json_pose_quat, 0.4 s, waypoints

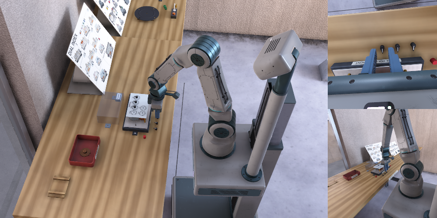R 339 -159 39, 0 0 -100, 8 100 0, 23. Base. Camera 309 1080 1489, 0 -66 -75, -100 -2 2
{"arm": {"position": [0.339, -0.159, 0.039], "rotation": [0.002, -0.040, -0.999, -0.001], "gripper": 0.023}, "base": [0.000, 0.000, 0.000]}

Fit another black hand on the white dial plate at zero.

{"arm": {"position": [0.339, -0.159, 0.014], "rotation": [0.003, -0.040, -0.999, -0.001]}}
